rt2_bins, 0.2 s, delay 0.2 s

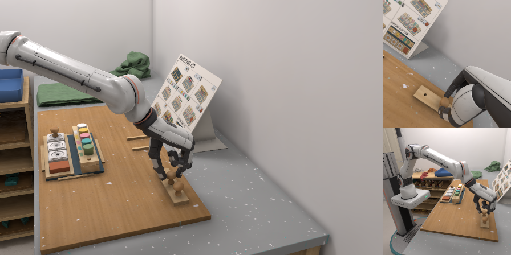R 827 -96 865, 0 0 -100, 97 23 0, 12, tips 22 41 176, 22 88 178, 9 61 101, -14 57 90, -30 56 80. Base. Camera 733 -1030 1416, 14 91 -40, 99 -14 4

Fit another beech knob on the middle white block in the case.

0 128 128 137 128 128 128 255 128 128 128 128 128 128 128 128 125 128 129 125 128 129 126 128 128 128
